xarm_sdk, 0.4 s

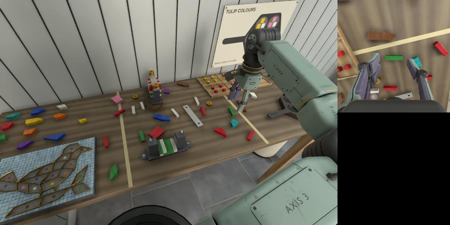R 609 -440 63, 0 0 -100, -97 23 0, 62. Base. Camera 233 -24 486, 67 -21 -71, -30 -95 0
arm.set_servo_cartesian([609.2, -440.2, 63.4, -180.0, 0.0, -103.4])
arm.set_gripper_position(439)
base.move(0.0, 0.0, 0.0)

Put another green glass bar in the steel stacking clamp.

arm.set_servo_cartesian([608.2, -440.3, 25.8, -180.0, 0.0, -103.5])
base.move(-0.2, -0.1, 0.0)
